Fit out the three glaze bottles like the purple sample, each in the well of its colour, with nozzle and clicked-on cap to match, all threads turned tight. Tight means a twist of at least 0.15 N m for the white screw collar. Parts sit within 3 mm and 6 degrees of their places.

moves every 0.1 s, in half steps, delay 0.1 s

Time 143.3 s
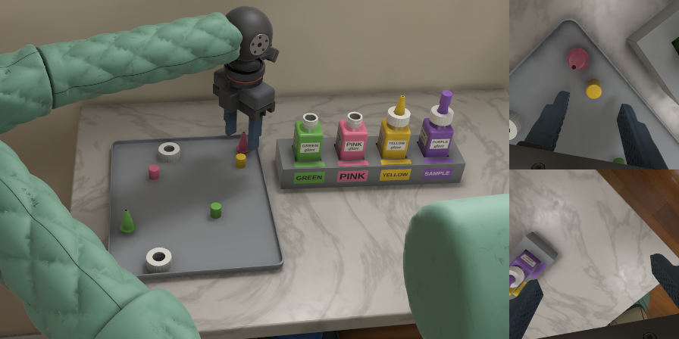C540 R637641489500600500590500456110e720611396 L502692496500600500569500427050e401631419

L500536498
L500552498
L500552498
L500540498
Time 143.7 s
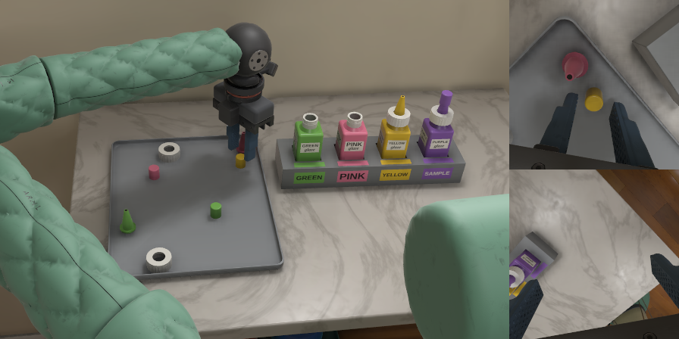C540 R637641489500600500590500456110e720611396 L502702496500600500569500427034e401634419

L503520496e509508511
Le510502512
hold
L500496498
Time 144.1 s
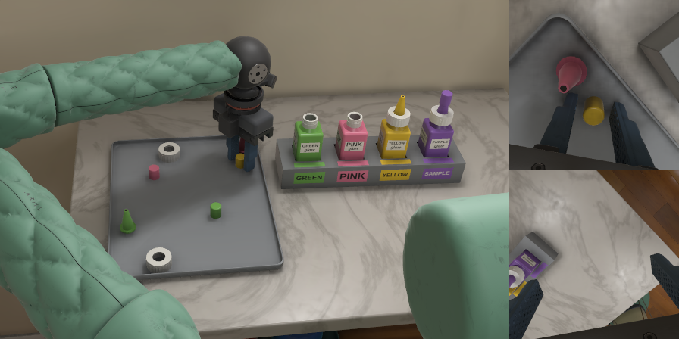C540 R637640489500600500590500456110e720610396 L502706496500600500569500427034e401636420

hold
L500498498500500500466
hold
hold
hold
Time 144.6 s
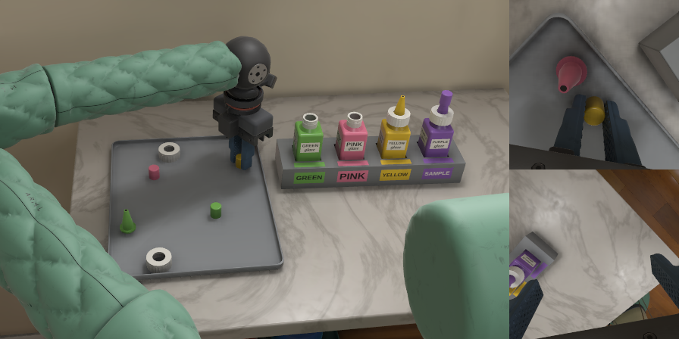C540 R637641489500600500590500456110e720610396 L502706496500600500569500427019e401636420

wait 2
L500488498
L500474498
L502450498500498500500
L504422499500496500500e515472508
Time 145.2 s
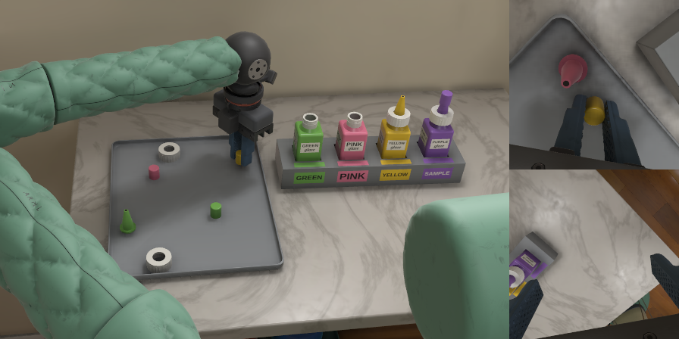C540 R637641489500600500590500456110e720610396 L502703496500600500569500427018e401636420

L516398498500496500500e521458511
L535386499500494500500e533452521
L559394498500494502500
L581412499500494502500
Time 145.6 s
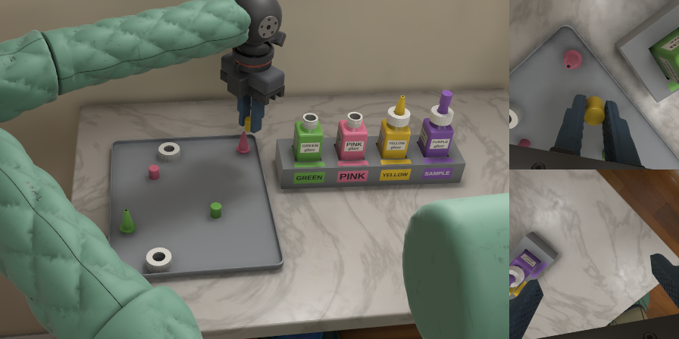C540 R637640488500600500590500456110e720610396 L507682496500600500571500430018e404627420

L599432500500492500500e575460555
L611448500500492500500e585462558
L615460498500492500500e591468559
L619462499500492500500e597472560
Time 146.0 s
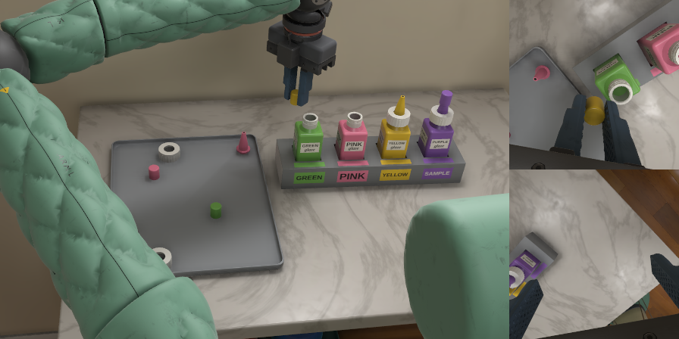C540 R637641489500600500590500456110e720611396 L528669497499600499575500434018e418618430

L617462498502494498500e599470554
L619464499502494498500e606474553
L613466500500494500500e602478547
L601470500500494500500e599484542
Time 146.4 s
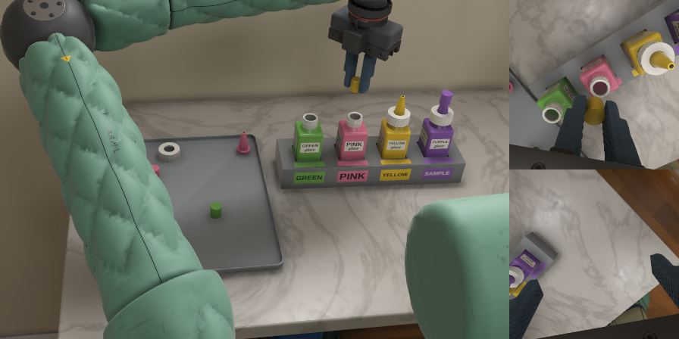C540 R637641489500600500590500456110e720610396 L553661497499600500578500438018e437610440

L583480500e580492534
L565500499500496498500e563504527
L539514497
L514520498
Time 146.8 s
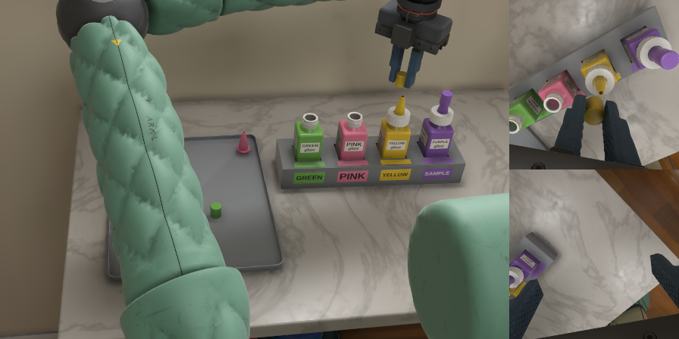C540 R637641488500600500590500456110e720610396 L570660497499600500581500441018e453606446

L505514497
L498506498
hold
hold
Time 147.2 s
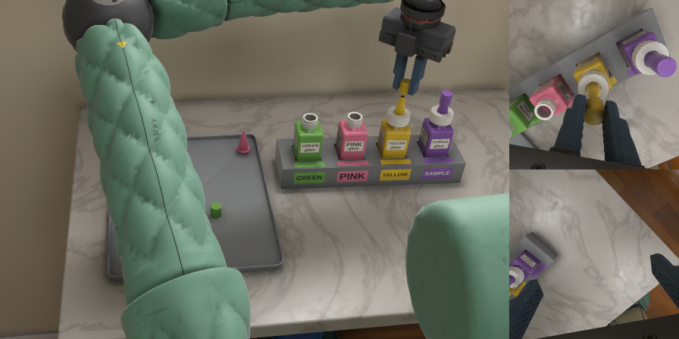C540 R637641489500600500590500456110e720610396 L572663497500600500580500441018e455608447

hold
hold
L494498499
hold
hold
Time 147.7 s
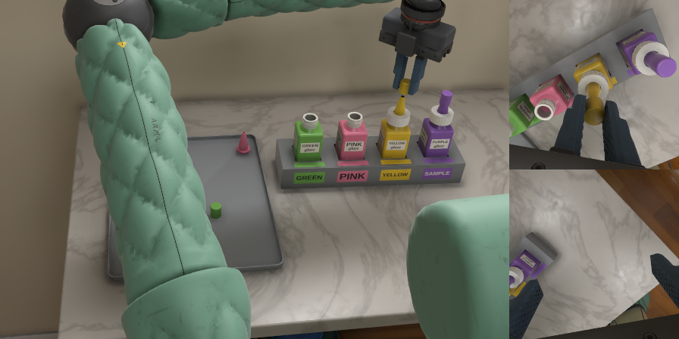C540 R637641489500600500590500456110e720610396 L572663498500600500580500441018e455608447

hold
L499502496
L499506496
L498514498
